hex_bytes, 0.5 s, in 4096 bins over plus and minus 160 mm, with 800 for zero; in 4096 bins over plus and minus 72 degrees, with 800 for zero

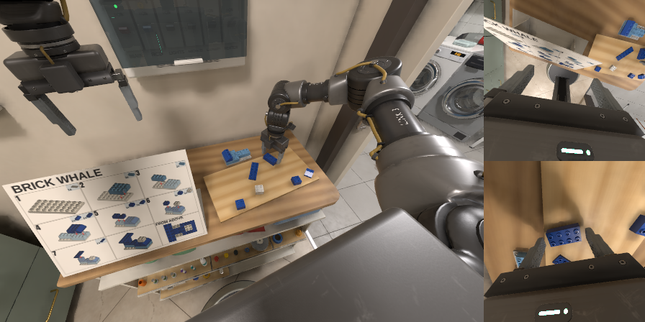R 133 555 535, 0 100 0, 69 0 -73, 77. L -274 197 288, 0 100 0, 91 0 41, 110. Head -24 48. Camera 599, 0 74 67, 100 0 0

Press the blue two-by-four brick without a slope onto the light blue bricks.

7F97FF8838008008004BD800800800800800800000800800
